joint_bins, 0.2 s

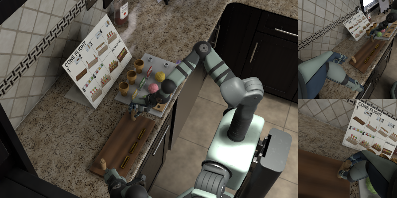R joints 117 29 62 115 54 28 19, 539 -71 72, 16 40 -90, 94 -33 2, 17, tips 13 24 104, 18 54 105, 3 54 105, -10 49 102. L joints 167 81 57 107 84 -37 -64, 382 332 258, -14 -39 -91, -94 33 0, 81, tips 13 10 103, 18 -89 104, 3 -90 105, -11 -90 102. Torso joints 738. Base. Camera 64 819 1506, 25 -56 -79, -90 -43 2

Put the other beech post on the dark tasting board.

128 128 128 128 128 128 127 9 127 117 131 129 135 131 127 132 129 128 128 128 128 128 128 128 128 128 128 255 128 128 128 128 128 128 128 128 128 128 128 128 128 128 128 128
